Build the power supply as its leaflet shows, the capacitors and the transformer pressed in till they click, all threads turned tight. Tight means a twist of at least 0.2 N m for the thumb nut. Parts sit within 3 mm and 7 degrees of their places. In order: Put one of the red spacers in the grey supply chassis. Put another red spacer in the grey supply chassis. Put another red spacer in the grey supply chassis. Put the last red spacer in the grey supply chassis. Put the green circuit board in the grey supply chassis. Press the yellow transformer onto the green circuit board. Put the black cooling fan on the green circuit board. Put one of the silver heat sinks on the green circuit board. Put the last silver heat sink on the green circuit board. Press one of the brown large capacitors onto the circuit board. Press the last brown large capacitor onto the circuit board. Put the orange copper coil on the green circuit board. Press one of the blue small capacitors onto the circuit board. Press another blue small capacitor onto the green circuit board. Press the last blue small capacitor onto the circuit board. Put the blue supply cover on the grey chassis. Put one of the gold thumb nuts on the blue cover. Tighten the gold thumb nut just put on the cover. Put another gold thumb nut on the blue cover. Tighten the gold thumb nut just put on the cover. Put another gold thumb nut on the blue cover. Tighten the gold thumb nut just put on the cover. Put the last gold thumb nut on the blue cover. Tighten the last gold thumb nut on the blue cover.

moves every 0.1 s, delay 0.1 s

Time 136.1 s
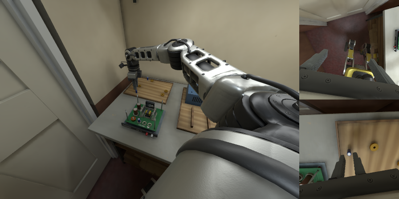C541 R475598389500600500517500599021e527529340 L422523239500600500574500567110e401485173 E458542

R500506500
R500512500
R500517500
R500516500
R500512500
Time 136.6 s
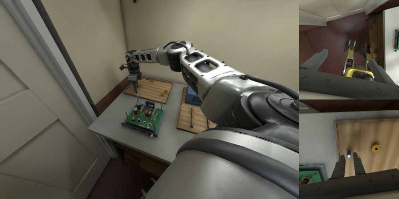C541 R475603389500600500517500599021e526531340 L422523239500600500574500567110e400485173 E458542

R500506500
hold
hold
hold
R500500500500500500479
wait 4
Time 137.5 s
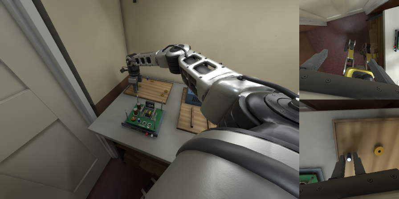C541 R475606389500600500517500599021e525533340 L422523239500600500574500567110e400485173 E458542

hold
hold
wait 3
R500497500
R500491500
R500474500
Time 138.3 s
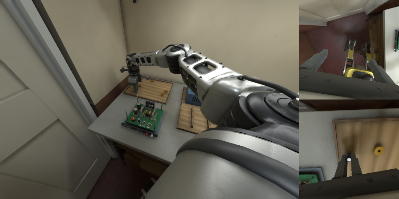C541 R475605388500600500517500599011e526532340 L422523239500600500574500567110e401485173 E458542

R501457499
R502448493
R504450483
R508465467500501500500
R512482453499502500500
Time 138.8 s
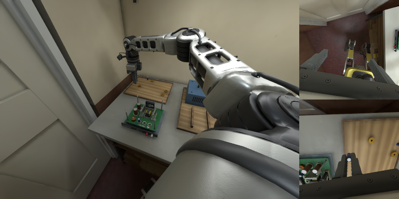C541 R477583384500600501517499599011e532522340 L422523239500600500574500567110e401485173 E458542

R515493443
R516498435499502499500
R517500430
R518501429499502500500
R517501431
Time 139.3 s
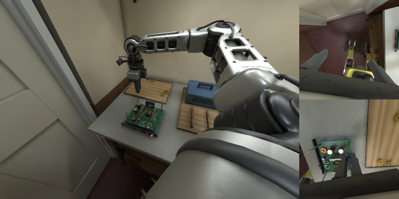C541 R484579355501600501519499598011e554517338 L422523239500600500574500567110e400485173 E458542

R516501433499502500500e517499495
R514501444e510497496
R510501461
R505501478
R501500491
